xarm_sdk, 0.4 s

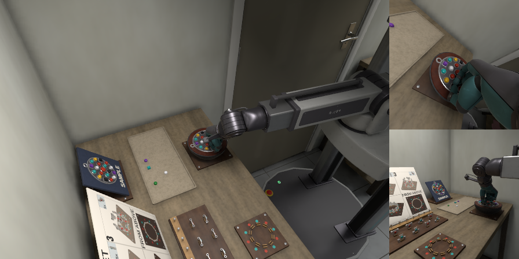R 615 -90 63, 0 7 -100, 6 -100 -7, 0, tips 18 39 103, 20 54 102, 7 33 75, -8 29 68, -17 31 61. Base. Camera 882 548 828, -21 -69 -69, -96 29 0
arm.set_servo_cartesian([614.9, -90.0, 62.5, -175.7, -0.2, 3.6])
arm.set_gripper_position(0)
arm.move_thumb(17.9, 39.3, 102.5)
arm.move_index(20.1, 54.0, 101.9)
arm.move_middle(6.5, 32.9, 75.2)
arm.move_ring(-8.0, 29.2, 68.4)
arm.move_little(-16.8, 30.6, 60.5)
base.move(0.0, 0.0, 0.0)

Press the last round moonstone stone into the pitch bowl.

arm.set_servo_cartesian([614.1, -90.2, 65.9, -175.7, -0.1, 3.6])
arm.move_thumb(17.9, 42.3, 101.9)
arm.move_index(20.2, 51.3, 101.6)
arm.move_middle(6.4, 32.8, 76.0)
arm.move_ring(-8.2, 29.2, 66.4)
arm.move_little(-16.4, 30.8, 62.1)
base.move(-0.2, 0.0, 0.0)
